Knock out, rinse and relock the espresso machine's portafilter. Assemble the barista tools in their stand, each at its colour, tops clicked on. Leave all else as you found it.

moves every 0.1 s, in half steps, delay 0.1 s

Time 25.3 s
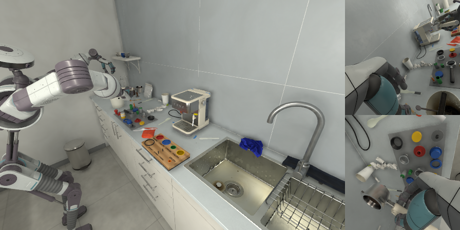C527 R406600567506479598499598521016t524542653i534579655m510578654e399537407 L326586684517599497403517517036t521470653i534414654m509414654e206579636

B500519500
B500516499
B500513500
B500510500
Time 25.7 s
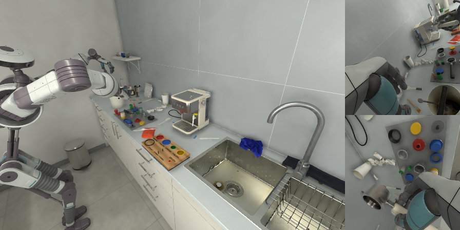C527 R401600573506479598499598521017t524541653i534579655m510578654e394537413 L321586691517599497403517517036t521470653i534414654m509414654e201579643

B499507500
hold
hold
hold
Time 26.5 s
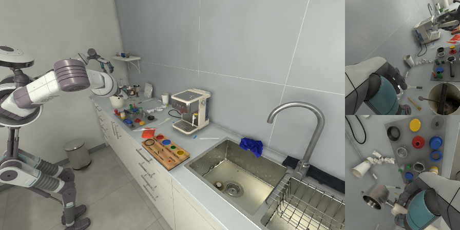C527 R399600575507479598499598521017t524541653i534579655m510578654e392537415 L319586692517599497403517517036t521470653i534414654m509414654e199579645

hold
hold
hold
R483496524509516522500 L499500497
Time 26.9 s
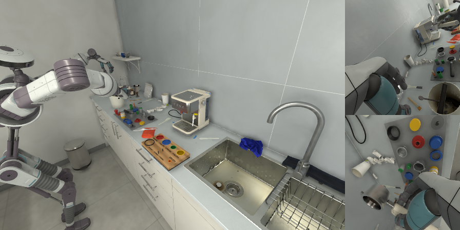C527 R399600575506479598499598521017t524541653i534579655m510578654e392537416 L319586693517599497403517517036t521470653i534414654m509414654e199579645

R466494548518532545500
R458496560523540555500 L498502499
R462492559523540555500 L498500499
R461492558525538555500
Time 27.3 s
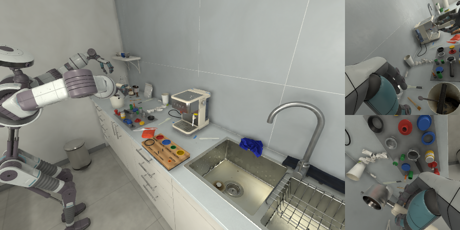C527 R395599582529474592481593532017t524541653i534579655m510578654e398550421 L319586692517599497403517517036t521470653i534414654m509414654e199579645

R460490560529536557500e524588578 L498498495
R460490560531534557500t501540482
R462486561533532556500 L497500497
R464492561535530557500 L497504497500498500500
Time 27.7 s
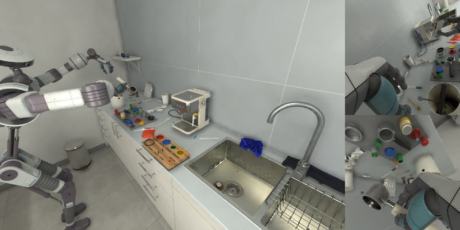C527 R390597594562477575458572556017t523541653i534578655m510578654e402567437 L319585691517599497403517517036t521470653i534414654m509414654e198578645

R466486562538530556500e499592595
R464484560540526554500e490586596 L497498497
R464486560540524554500 L497500497
R465484558543522553500 L497498497
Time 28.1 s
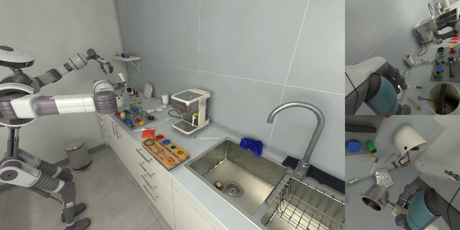C527 R384596605583490555451535580017t523541653i534578655m510578654e402586456 L318586691517599497403517516036t521470653i534414654m509414654e197579645

R467484558545520554500e469596589
R468486556547518553500e462594584
R469486557548516551500e455594582
R469484557551514549500t504541481i495474489e446594576
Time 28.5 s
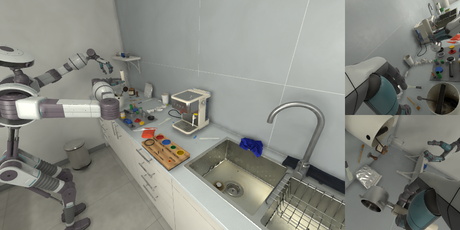C527 R378594617590510542459489591017t521541653i534577655m510578654e397604474 L318586691517599497403517516036t521470653i534414654m509414654e197579645

R468486555553512548500e441594573
R469486553554510546500e434592568
R471488553556508547500e428592566
R471486553558504546500e423586562 L500498500
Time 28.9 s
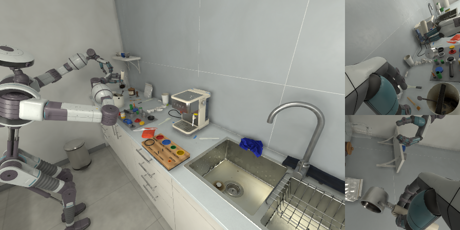C527 R372592628587528540479446582017t521541653i532577655m510578654e385623490 L318586691517599497403517516036t521470653i534414654m509414654e197579645

R471488553559502544500e418582558
R471488551560502540500e413576554
R472488550560500540500e409570553
R470490549563498539500e408564552
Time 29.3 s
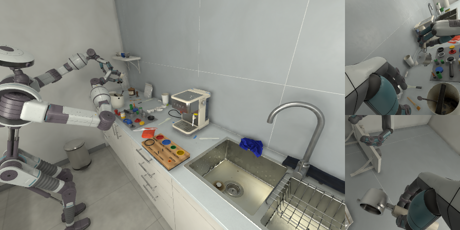C527 R367590639578536551504415553017t520540653i532576654m510578654e368640502 L318586691517599497403517516036t521470653i534414654m509414654e197579645

R473492548561498536500e422542549
R480496533541500523500e455516533
R491496514518500508500t508542481i498477490m497478489e487500514
Re499498502
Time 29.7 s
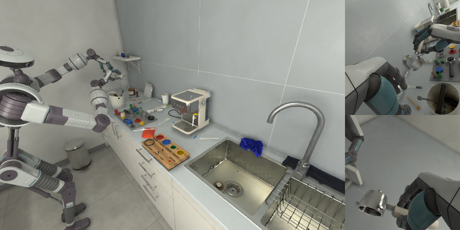C527 R362588649569532565526405518017t518540653i532575654m510578654e353648512 L318586691517599497403517516036t521470653i534414654m509414654e197579645

hold
hold
hold
R499500502501500503500
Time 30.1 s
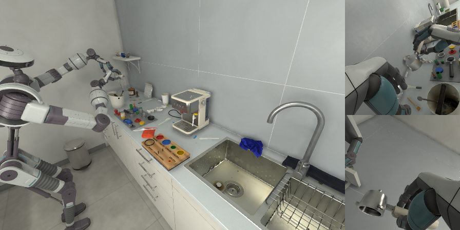C527 R362588649569531566527405516017t518540653i532575654m509579654e353648512 L318585691517599497403517516036t521470653i534414654m509414654e197579645

R500500500t509542481m498477488 L499502502
hold
R501500498
hold
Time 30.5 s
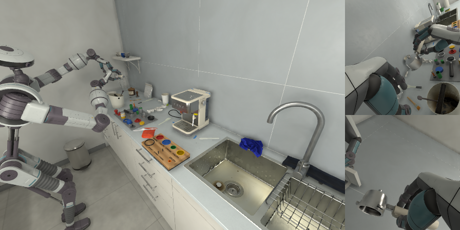C527 R362589650569531566527405516017t519540653i532575654m509578654e353648512 L318586691517599497403517516036t521470653i534414654m509414654e197579645

hold
R486616485501498504500e487556453
R473738467500496506500e467608406
R460838456500496506500e445638379 L501502498
